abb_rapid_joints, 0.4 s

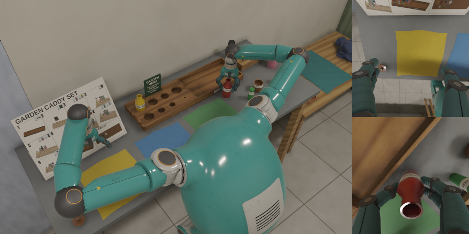R joints 81 102 -64 114 -81 78 -12, 424 -402 879, 0 0 -100, -69 -72 1, 39, tips 0 -29 145, 12 29 147, -12 27 146. L joints 118 118 -76 126 -66 97 -54, 341 393 1024, 1 0 -100, 0 -100 0, 126, tips 0 75 145, 12 -74 147, -12 -74 147. Torso joints 410. Base. Camera -460 566 2074, 54 -39 -74, -59 -81 0
T_ROB_R: MoveAbsJ [80.9,101.7,-63.6,114.3,-81.5,78.0,-12.0], vmax, fine, tool0;
T_ROB_R: g_MoveTo 39.5;
T_ROB_R: Set_thumb [0.0,-28.8,145.3];
T_ROB_R: Set_index [11.5,28.5,146.5];
T_ROB_R: Set_middle [-11.5,27.0,146.3];
T_ROB_L: MoveAbsJ [118.1,117.7,-76.3,125.7,-66.2,96.6,-54.1], vmax, fine, tool0;
T_ROB_L: g_MoveTo 126.1;
T_ROB_L: Set_thumb [0.0,75.1,145.4];
T_ROB_L: Set_index [11.5,-74.1,146.5];
T_ROB_L: Set_middle [-11.5,-74.1,146.5];
Set_torso [409.5];
Set_base [0.0,0.0,0.0];

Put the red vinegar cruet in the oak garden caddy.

T_ROB_R: MoveAbsJ [84.1,102.8,-60.4,113.7,-78.1,83.6,-12.4], vmax, fine, tool0;
T_ROB_R: g_MoveTo 24.5;
T_ROB_R: Set_thumb [0.0,-10.7,139.8];
T_ROB_R: Set_index [11.5,13.7,142.6];
T_ROB_R: Set_middle [-11.5,14.7,142.8];
Set_base [-0.1,-0.1,0.0];
